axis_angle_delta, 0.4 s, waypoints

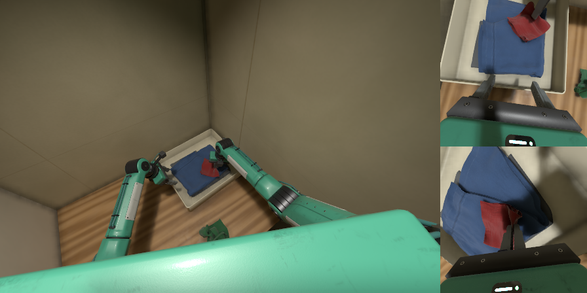R 639 -65 71, 11 21 -97, -12 -97 -22, 4. L 569 178 141, 22 -43 -88, -89 -45 0, 80. Base. Head -9 52. Camera 130 -11 905, 61 -9 -79, -15 -99 0

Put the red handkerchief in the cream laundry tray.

right position: -0.1 0.1 0.4; rotation: -0.05 -0.14 0.99 1.4; gripper: 0.5
base: 0.0 0.0 0.0
head: 0.1 0.2
